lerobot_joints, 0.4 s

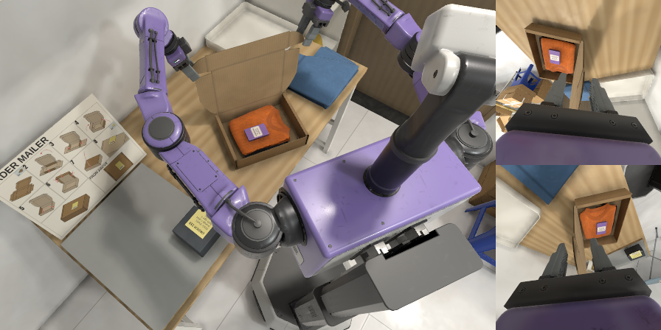R joints 88 25 105 46 -43 -112 -31, 662 -182 1090, -1 38 -93, -100 1 2, 45. L joints 93 27 94 42 -35 -111 -38, 666 215 1090, -2 -37 -93, 100 -1 -2, 45. Torso joints 820. Base. Camera -90 322 1867, 43 -16 -89, -38 -92 -1
{"right_j1.pos": 88.4, "right_j2.pos": 25.4, "right_j3.pos": 104.9, "right_j4.pos": 46.3, "right_j5.pos": -43.3, "right_j6.pos": -112.2, "right_j7.pos": -30.7, "right_grip.pos": 48, "left_j1.pos": 92.9, "left_j2.pos": 26.7, "left_j3.pos": 94.2, "left_j4.pos": 41.7, "left_j5.pos": -35.1, "left_j6.pos": -110.5, "left_j7.pos": -38.2, "left_grip.pos": 48, "t1.pos": 820.0, "forward.pos": 0.0, "left.pos": 0.0, "turn_left.pos": 0.0}

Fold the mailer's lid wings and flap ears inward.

{"right_j1.pos": 82.7, "right_j2.pos": 24.1, "right_j3.pos": 106.0, "right_j4.pos": 47.7, "right_j5.pos": -49.7, "right_j6.pos": -105.5, "right_j7.pos": -33.5, "right_grip.pos": 48, "left_j1.pos": 87.4, "left_j2.pos": 26.2, "left_j3.pos": 95.3, "left_j4.pos": 44.5, "left_j5.pos": -41.2, "left_j6.pos": -103.0, "left_j7.pos": -40.5, "left_grip.pos": 48, "t1.pos": 820.4, "forward.pos": 0.1, "left.pos": 0.0, "turn_left.pos": 0.0}
